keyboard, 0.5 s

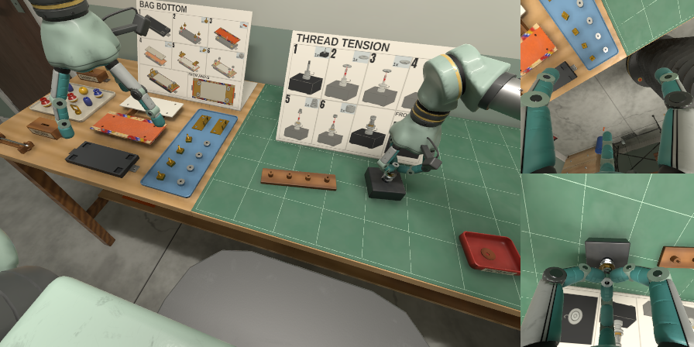R 321 451 390, 0 100 0, -82 0 57, 11, tips 0 -14 132, 11 6 132, -12 6 132. L -250 262 361, 0 100 0, 95 0 -32, 142, tips 0 82 147, 71 -41 147, -71 -41 147. Base. Camera 1332, 0 77 64, 100 0 0

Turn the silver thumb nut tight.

R> r1 w1 e29 x11
